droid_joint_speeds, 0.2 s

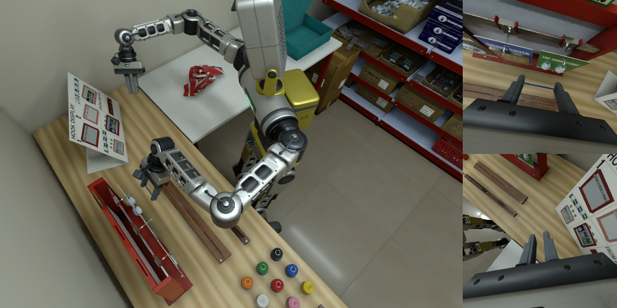R joints 107 58 -100 78 -58 78 -56, 523 -291 324, 14 48 -87, 96 -28 0, 15. L joints 90 33 -88 100 -120 91 90, 537 151 252, 45 19 -87, 40 -92 0, 59. Torso joints 475. Base. Camera 381 631 1147, -16 -51 -84, -96 29 1

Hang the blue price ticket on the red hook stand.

[0.00, 0.00, 0.00, 0.00, 0.00, 0.00, 0.00, 0.86, 0.19, 0.24, 0.15, -0.40, 0.19, -0.10, -0.67, 0.51, 0.000, 0.000, 0.000, 0.00]
